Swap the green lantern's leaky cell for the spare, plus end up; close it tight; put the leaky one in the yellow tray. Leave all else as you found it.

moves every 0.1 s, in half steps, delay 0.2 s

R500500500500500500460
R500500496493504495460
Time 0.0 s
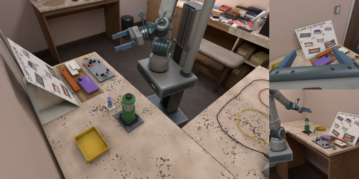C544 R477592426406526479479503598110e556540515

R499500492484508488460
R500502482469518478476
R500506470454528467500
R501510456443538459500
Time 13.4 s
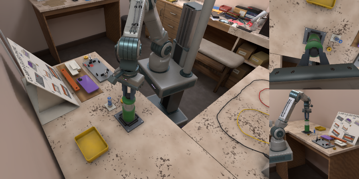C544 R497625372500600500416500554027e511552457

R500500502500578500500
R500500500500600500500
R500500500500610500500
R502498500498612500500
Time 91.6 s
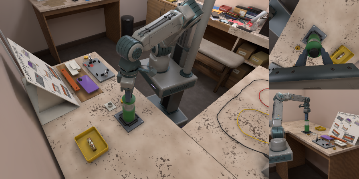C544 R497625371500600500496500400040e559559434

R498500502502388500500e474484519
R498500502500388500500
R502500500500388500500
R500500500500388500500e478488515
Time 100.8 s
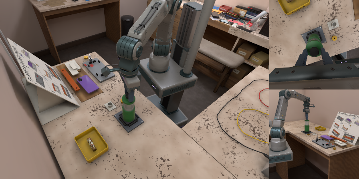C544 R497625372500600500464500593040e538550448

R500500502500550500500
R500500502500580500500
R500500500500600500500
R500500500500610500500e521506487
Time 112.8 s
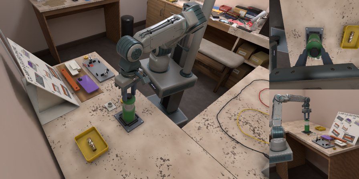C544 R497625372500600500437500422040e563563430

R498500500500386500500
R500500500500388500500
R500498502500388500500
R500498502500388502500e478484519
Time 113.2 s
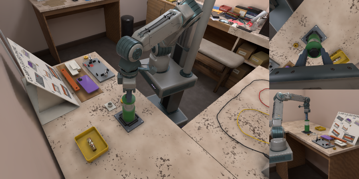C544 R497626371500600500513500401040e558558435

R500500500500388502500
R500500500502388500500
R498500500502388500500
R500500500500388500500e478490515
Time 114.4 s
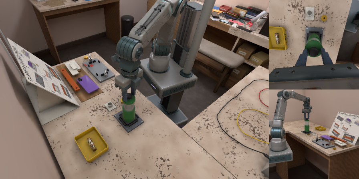C544 R497625371500600500559500580040e543551445

R500500500500388500500
R498500500500394500500
R500500502500430500500
hold
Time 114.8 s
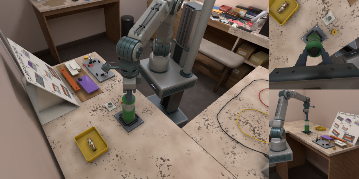C544 R497625371500600500485500599040e539550447

hold
hold
R498500500500524500460
R500500500500550500500e513502494
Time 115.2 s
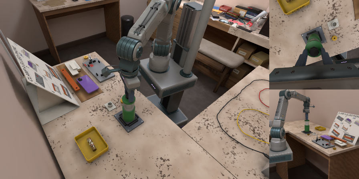C544 R497625372500600500464500593040e537550448

R500500500500578500500
R500500500500596500500
R500500500498606500500
R500500500498608500500e521504491
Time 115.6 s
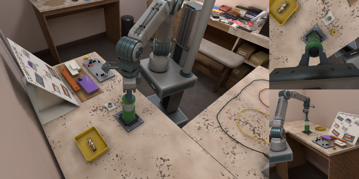C544 R497625372500600500503500600027e539550447

R500500500500608500500
R500500500500608500500
R500500500500608500500
R500500502500602500500e523506487
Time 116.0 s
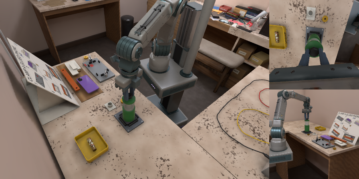C544 R497625371500600500571500570027e543551445

R500500500500578500500
R500500500500554500500
R500500502500540500500
R500500502500536500500
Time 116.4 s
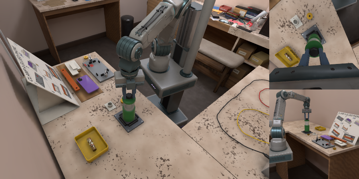C544 R497625371500600500599500515027e547552443

R500500502500534500500
R500500500500536500500
R500500500500536500500
R500500500500536500500
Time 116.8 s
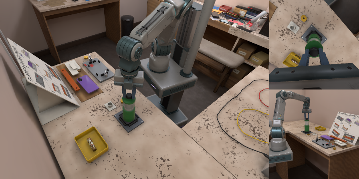C544 R497625372500600500599500489027e548552442

R500500502500534500500
R500500502500534500500e513506492
R500500502500536500500
R500500500500540500500
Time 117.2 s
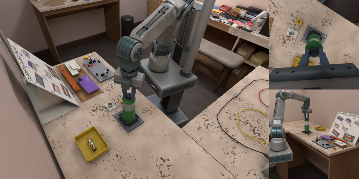C544 R497625372500600500594500465027e549553442

R500500500500564500500
R500500500500590500500
R500500500500604500500e526516479
R500500500500606500500
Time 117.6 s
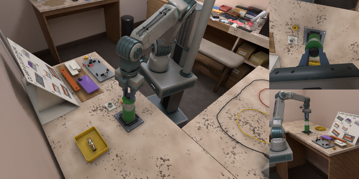C544 R497626372500600500574500433027e551554440

R502500500500608500500
R502500502500604500500e526520479
R500500502500588498500
R500500500500568498500
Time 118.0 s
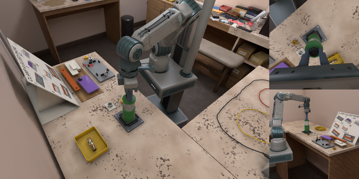C544 R497626371499600500508500400027e556557436

R500500500500558500500
R502500502500554500500
R502500502500554500500e516516486
R500502500500556500500
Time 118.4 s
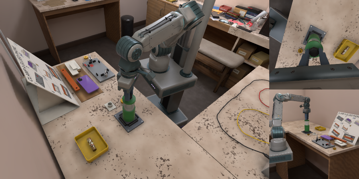C544 R497626371500600500460500408027e560560433

R500502500500556500500
R500502500500554500500
R500502502500554500500
R500502500500554500500
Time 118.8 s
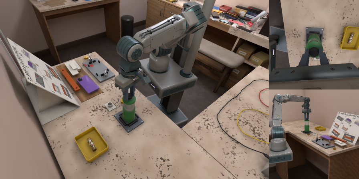C544 R497626372500600500429500430027e563563430

R500502500500542498500
R500502500500528498500
R500502502500522500500e507510491
R500500500500500500500
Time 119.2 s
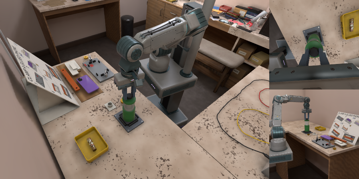C544 R497626371500600500410500456027e565566428

hold
hold
hold
hold
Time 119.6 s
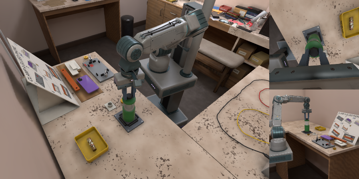C544 R497626371500600500409500458027e565566428

R500500500500500500529
hold
hold
hold
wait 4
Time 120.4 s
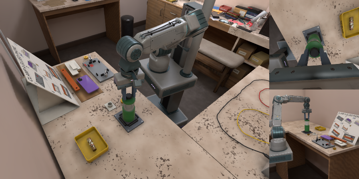C544 R497626371500600500409500458048e565566428

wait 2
Re495492507
Re482476520
Re470464532
Re462460537
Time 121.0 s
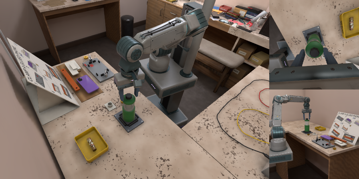C544 R497626371500600500409500458056e565566428

Re460462537
Re460466535
Re460472533
Re459476531
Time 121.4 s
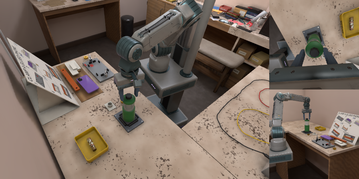C544 R497626371500600500409500458056e558559435

Re459478529
Re461482527
Re463484525
Re462488523
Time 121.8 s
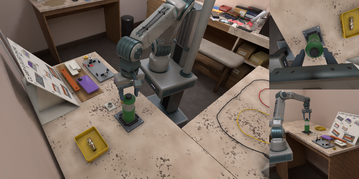C544 R497626371500600500410500457056e549553441

Re464488520
Re464492518
R500498502500500500540e468492518
R498492502500500500540e476494515
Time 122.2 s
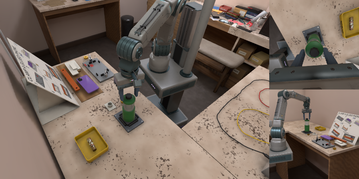C544 R497626371500600500410500457056e542551446

R500482502498500500540e488494514
R503468506492500503521
R504456514485498506500
R507450523471498510500
